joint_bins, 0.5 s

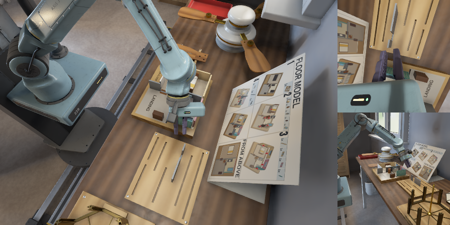R joints -38 47 -49 98 -9 39 -119, 631 -42 139, 23 -54 -81, -93 -38 -1, 14. Torso joints 448. Base. Camera 694 -287 688, -18 47 -87, 93 36 0

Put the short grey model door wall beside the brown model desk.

156 156 124 86 130 184 145 50 128 128 128 128
